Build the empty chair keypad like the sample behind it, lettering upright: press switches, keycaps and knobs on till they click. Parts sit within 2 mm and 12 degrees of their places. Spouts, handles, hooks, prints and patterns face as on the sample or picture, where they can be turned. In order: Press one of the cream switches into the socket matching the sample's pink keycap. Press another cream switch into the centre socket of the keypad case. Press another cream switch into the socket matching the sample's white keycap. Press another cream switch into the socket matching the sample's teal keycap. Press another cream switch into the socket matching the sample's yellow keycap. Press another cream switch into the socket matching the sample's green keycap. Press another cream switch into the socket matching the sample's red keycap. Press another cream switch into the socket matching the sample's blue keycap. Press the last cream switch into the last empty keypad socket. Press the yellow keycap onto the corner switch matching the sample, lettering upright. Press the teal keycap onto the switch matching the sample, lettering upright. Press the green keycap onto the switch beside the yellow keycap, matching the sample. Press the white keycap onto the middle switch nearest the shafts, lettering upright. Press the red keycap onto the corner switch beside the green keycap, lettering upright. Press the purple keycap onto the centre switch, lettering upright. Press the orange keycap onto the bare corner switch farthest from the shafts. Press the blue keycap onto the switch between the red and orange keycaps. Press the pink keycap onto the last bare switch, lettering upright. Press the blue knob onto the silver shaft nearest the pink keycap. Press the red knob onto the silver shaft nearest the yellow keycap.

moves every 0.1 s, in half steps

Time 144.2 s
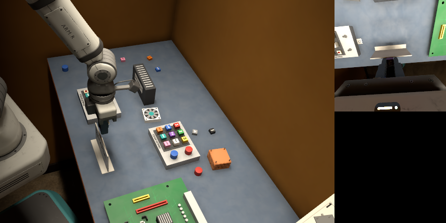C546 R477687414500600499532499405017e423554402

R474506606500582500500
R466512603502582501500
R464516600503584499500
R468520600503584499500
R478524603503582499500
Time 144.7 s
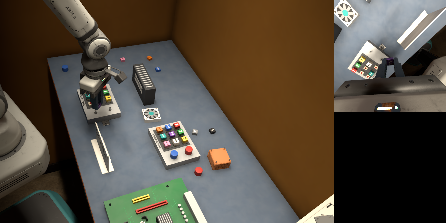C546 R468690441500600499457500410017e424555412

R483530606502580501500
R483532602500578500500
R484534593500568500500
R486536582503556499500
R490536564503542499500
